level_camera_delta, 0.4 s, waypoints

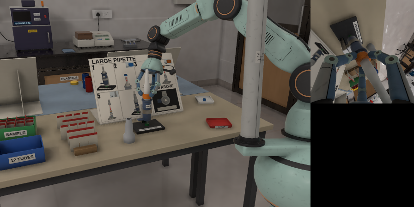R -28 401 1207, -18 88 -43, -32 -47 -82, 33, tips 0 -23 145, 22 12 146, -22 12 147. Base. Camera 555, 0 35 94, 100 -1 0

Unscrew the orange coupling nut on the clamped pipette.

R497500500500427500485t500503499i488495495m514497495 B500500500
